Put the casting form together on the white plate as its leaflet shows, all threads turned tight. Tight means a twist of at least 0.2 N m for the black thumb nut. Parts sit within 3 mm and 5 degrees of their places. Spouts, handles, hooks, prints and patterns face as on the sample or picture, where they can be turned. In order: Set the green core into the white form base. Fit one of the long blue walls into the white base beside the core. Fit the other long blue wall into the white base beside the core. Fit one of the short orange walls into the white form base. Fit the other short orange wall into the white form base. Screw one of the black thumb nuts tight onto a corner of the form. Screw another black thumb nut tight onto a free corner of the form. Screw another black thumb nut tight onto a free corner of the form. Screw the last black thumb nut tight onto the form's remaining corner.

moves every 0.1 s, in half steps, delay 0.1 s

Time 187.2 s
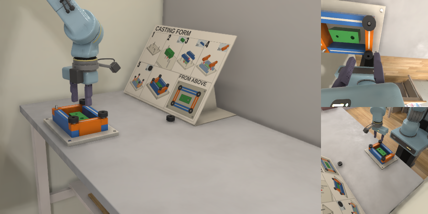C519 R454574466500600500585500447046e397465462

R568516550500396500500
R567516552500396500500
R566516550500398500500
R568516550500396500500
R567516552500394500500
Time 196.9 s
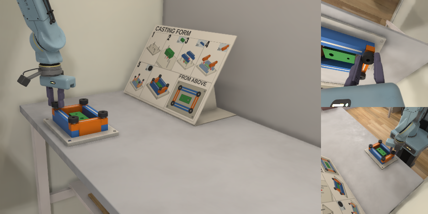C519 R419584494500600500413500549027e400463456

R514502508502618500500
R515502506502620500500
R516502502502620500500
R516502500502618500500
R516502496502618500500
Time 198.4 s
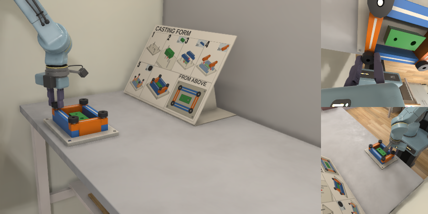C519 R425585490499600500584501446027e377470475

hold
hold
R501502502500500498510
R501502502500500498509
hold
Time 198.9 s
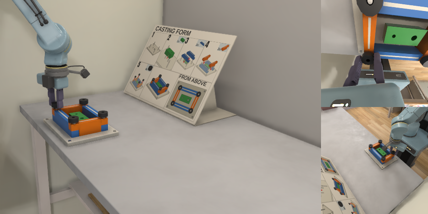C519 R425585490500600500580500440032e376470475

R500500500
R502500500500490500500
R506500501500468500500
R509500504500440500500
R508500510500410500500
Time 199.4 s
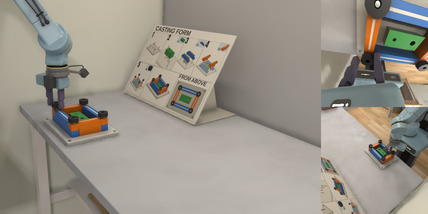C519 R426585490500600500589500454036e378470475

R504500516500390500500
R500500516500382500500
R496500515500384500500
R492498514500384500500
R488500513500382500500
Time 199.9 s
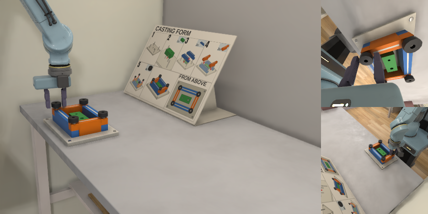C519 R426585494500600500584500555036e387467469

R487500511500384500500
R484500506498382500500
R483500502498382500500
R482500499500382500500
R485500496500384500500
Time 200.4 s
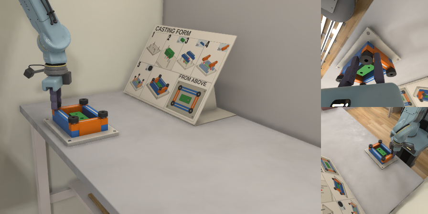C519 R422585496500600500487500599036e394465463

R486500492500382500500
R487500488500384500500
R489500487500384500500
R493500486500382500500
R498500483500384500500
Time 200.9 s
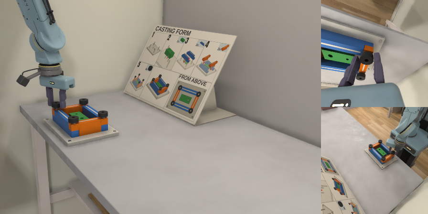C519 R418585494500600500405500531036e401463456

R501500482500384500500
R504500485500384500500
R508500486500384500500
R510500486500382500500
R513500489500384500500
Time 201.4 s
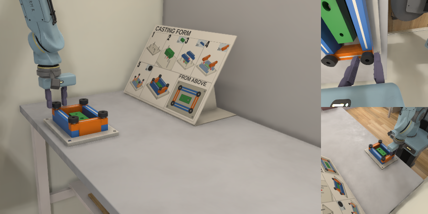C519 R419584489500600500431500427036e410463449

R517502492500384500500
R517502496500386500500
R516500500500390500500
R515500504500392502500
R513500505500398502500
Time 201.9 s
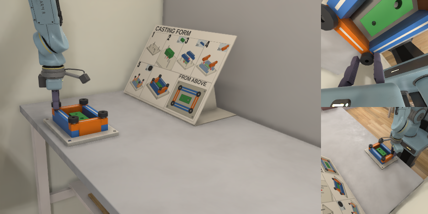C519 R424584488500600500532500405036e420466442

R508500508500414500500
R501500511500436500500
R500500508500464500500
R501500502500488500464
hold
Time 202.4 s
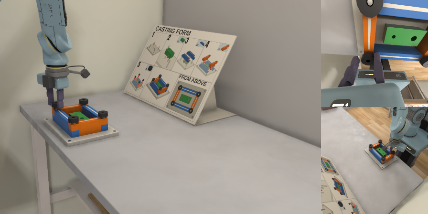C519 R425584490500600500580500441036e428470439

hold
hold
hold
hold
R500500498500506500500
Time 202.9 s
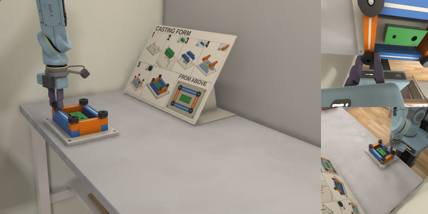C519 R425584490500600500580500440026e428470439

R499500498500526500500
R497500495500552500500
R493500494500580500500
R489502493500600500500
R489500495500610500500
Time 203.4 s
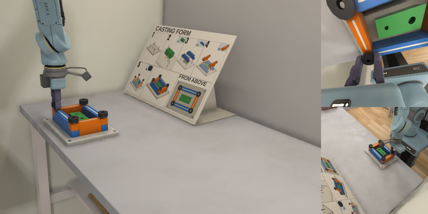C519 R424584489500600500544500410026e424468441

R486500498500614500500
R487500503500616500500
R486500505500614500500
R487500509500618500500
R491500512500618500500
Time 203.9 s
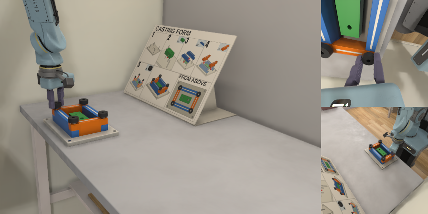C519 R420585489500600500441500419026e414464447

R492500514500616500500
R496500515500618500500
R500500516500616500500
R504500517500616500500
R506500516500618500500
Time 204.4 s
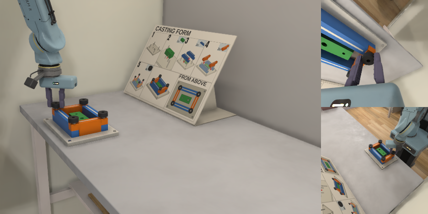C519 R419585493500600500404500530026e403463455

R509500515500616500500
R513500514500618500500
R514500510500618500500
R517500506500616500500
R517500504500618500500
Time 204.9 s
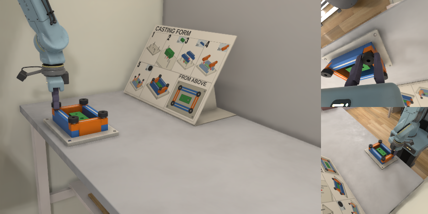C519 R421585495500600500474500597026e397464460

R516500500500616500500
R517500496500618500500
R516500494500616500500
R513500491500618500500
R511500488500618500500
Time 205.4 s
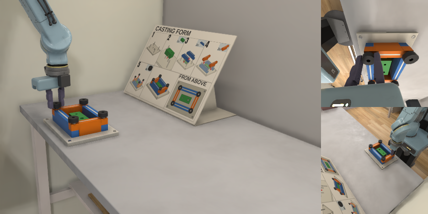C519 R424585494500600500575500566026e390465466

R507500487500618500500
R503500486500616500500
R502500486500616500500
R499500487500598500500
R498500491500572500500
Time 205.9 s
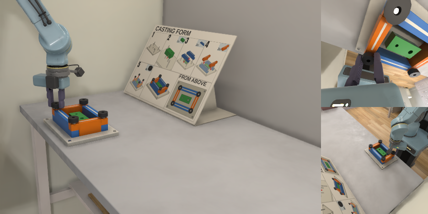C519 R425585491500600500593500462026e381468473

R499500496500540498500
R500500498500514498500
hold
hold
R502500500500500500510
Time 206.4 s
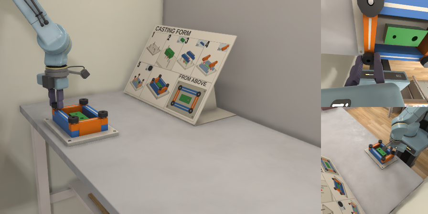C519 R425585490500600500580500440026e377470475

hold
R500500500
hold
R500500500500490498500
R506500501500468498500
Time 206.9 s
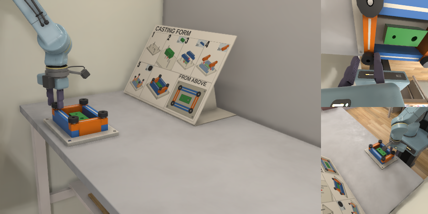C519 R425585490500600500581500441036e377470475

R509500504500440500500
R508500510500410502500
R504500516500390500500
R500500516500382500500
R496500515500384500500
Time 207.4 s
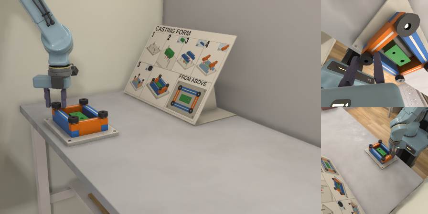C519 R426585493500600500599500513036e384468471

R492500514500382500500
R488500513500382500500
R487500511500382500500
R486500507498382500500
R483500504498382500500
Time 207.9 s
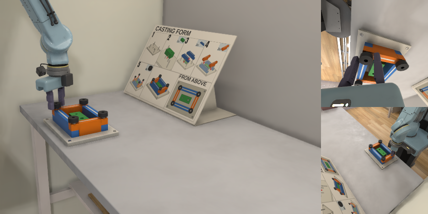C519 R424585496500600500531500595036e392465465

R482500499500384500500
R483500496500382500500
R486500492500384500500
R487500488500384500500
R489500485500384500500
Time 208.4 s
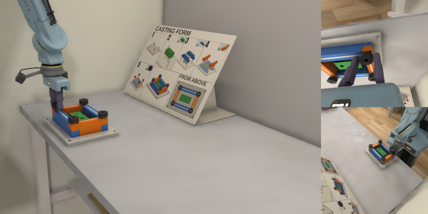C519 R419585495500600500427500569036e399464459

R493500486500384500500
R498500485500382500500
R501500482500384500500
R504500483500384500500
R508500486500384500500
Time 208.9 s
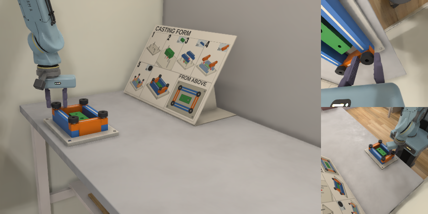C519 R418585491500600500406500465036e407463452

R512500487500382500500
R513500489500382500500
R514500493500384500500
R517500496500386500500
R517500498500388500500
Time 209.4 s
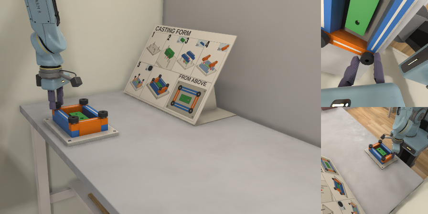C519 R422585488500600500490500400036e416465445

R515502504500390502500
R513500507500394502500
R508500508500416500500
R502500509500436500500
R500500506500466500500
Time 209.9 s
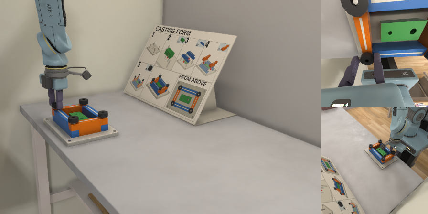C519 R425585489500600500574500432036e427469439

R501500502500488500464
hold
hold
hold
R500500500500502500500
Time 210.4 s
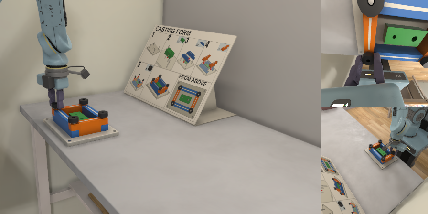C519 R425585490500600500581500441026e428470439

hold
R500500498500504500500
R499500498500526500500
R497500495500552500500
R493502494500580500500
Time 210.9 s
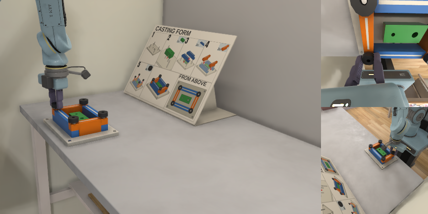C519 R425585490500600500571500430026e428470439

R489502493500602500500
R489502495500612500500
R488502499500610500500
R487502503500612500500
R488502505500614500500
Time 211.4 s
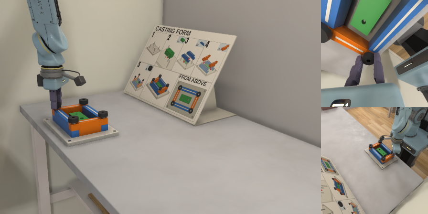C519 R421585489500600500471500404026e416465445

R489502510500616500500
R491502512500620500500
R492502514500618500500
R496500515500616500500
R500500516500616500500
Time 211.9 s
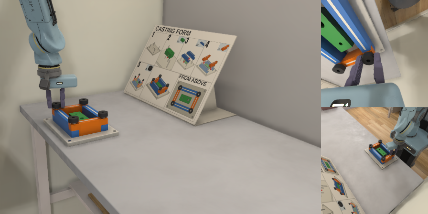C519 R419585491500600500404500474026e408463451

R504500517500618500500
R506500516500620500500
R509500515500618500500
R511500513500614500500
R514500510500618500500
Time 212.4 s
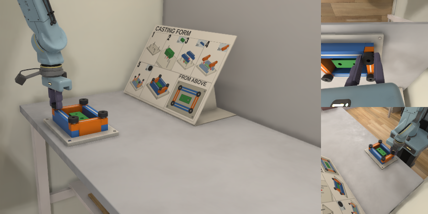C519 R420585494500600500435500576026e400463458

R517500506500616500500
R517500504500618500500
R516500500500616500500
R517500498500616500500
R516500494500616500500
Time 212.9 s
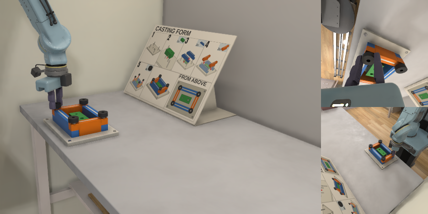C519 R423585495500600500539500592026e393465464

R513500491500618500500
R511500488500618500500
R507500487500616500500
R503500486500618500500
R502500486500616500500
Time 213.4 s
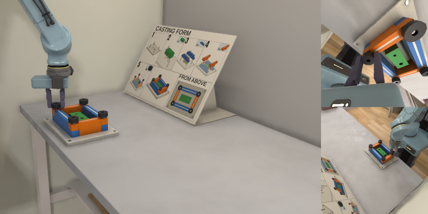C519 R425585492500600500600501505026e385467470

R499500489500598500500
R498500491500574498500
R499500496500542498500
R500500498500514498500
hold
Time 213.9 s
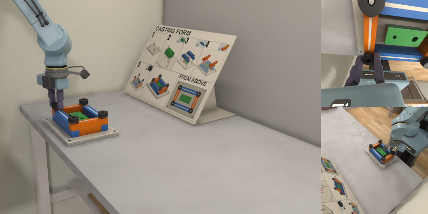C519 R425585490499600500580500440026e378470475

hold
R502500500500500498510
hold
hold
R498500500500498500500
R500500500500488500500
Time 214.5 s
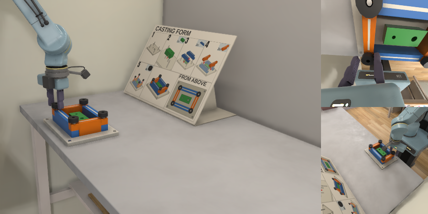C519 R425585490500600500580500439036e377470475

R506500501500466500500
R509500504500440500500
R508500508500410500500
R504500516500390500500
R500500516500384500500
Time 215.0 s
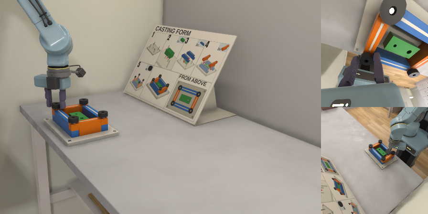C519 R426585491500600500598500480036e382468472

R496500517500384500500
R492500514500382500500
R490500514498384500500
R487500511498384500500
R484500506500384500500
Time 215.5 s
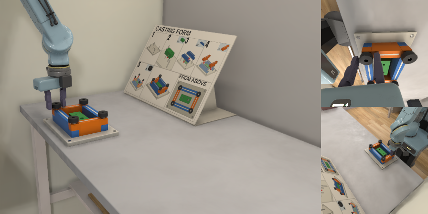C519 R425585495500600500560500580036e391466466

R483500502500384500500
R484500500500384500500
R485500496500384500500
R486500492500382500500
R487500488500382500500
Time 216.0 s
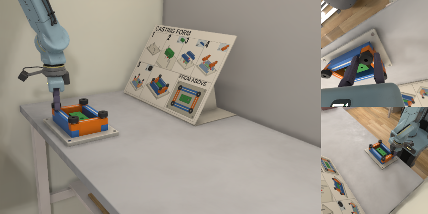C519 R421585496500600500455500589036e398464460

R489500487498382500500
R492500483500382500500
R496500483500384500500
R501500482500384500500
R504500485500384500500
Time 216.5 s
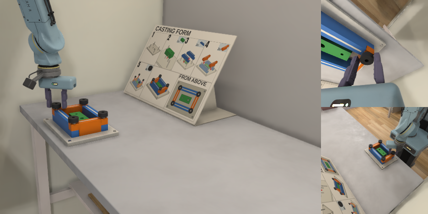C519 R418585492500600500400500498036e405463454

R508500486500384500500
R512500487500384500500
R513500489500382500500
R517500492500384500500
R517500496500384500500
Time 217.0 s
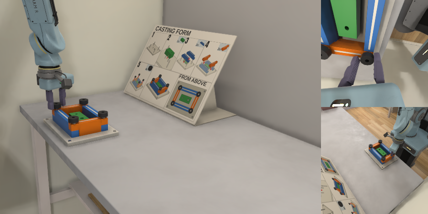C519 R420585488500600500458500409036e415464446

R516500500500388502500
R515502504500390502500
R513502505500398500500
R508500508500416500500
R501500511500436500500
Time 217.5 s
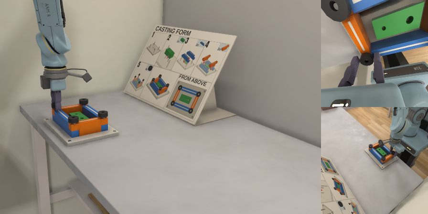C519 R425585489500600500559500419036e426469440

R500500508500464500500
R500500502500488500464
hold
hold
R500500500
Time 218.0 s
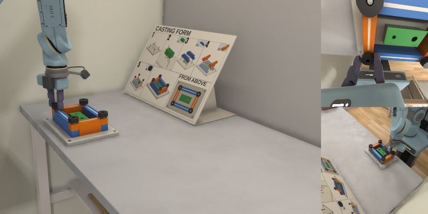C519 R425585490500600500580500441027e429470439

hold
hold
R500500498500504500500
R499500498500524500500
R497500495500550500500
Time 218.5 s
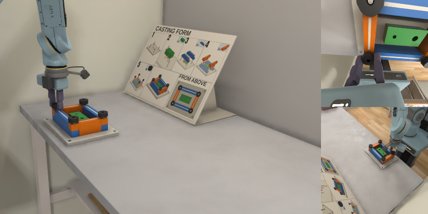C519 R425585490500600500580500440026e429470439

R493500494500576500500
R491500494500598500500
R489500495500608500500
R488500499500610500500
R487500501500612500500
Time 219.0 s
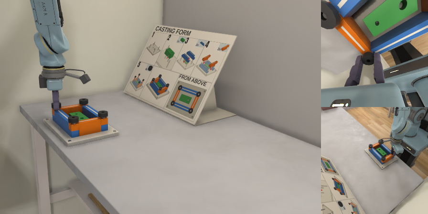C519 R423585489500600500516500401026e421467443

R488500505500612500500
R490500508500614500500
R491500510500614500500
R493500513500610500500
R497500514500612498500
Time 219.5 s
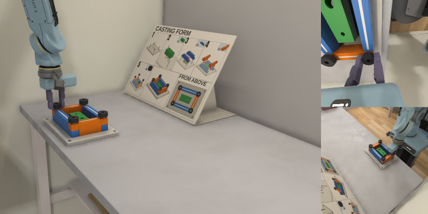C519 R420585490499600500421499439026e411464449

R498500516500614498500
R502500515500614498500
R504500516500612498500
R509500515500614498500
R511500513500614498500
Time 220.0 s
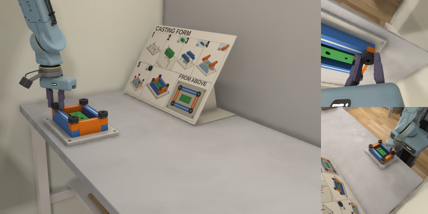C519 R419585493499600500408499539026e403464456

R512500511500614500500
R514500508500612500500
R515500506500612500500
R516500502500612500500
R516500500500616500500
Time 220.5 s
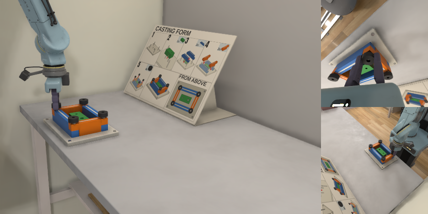C519 R422585495499600500490500599026e396464462

R516500496500616500500
R514500493500614500500
R513500491500616500500
R511500490500616500500
R505500487502620500500
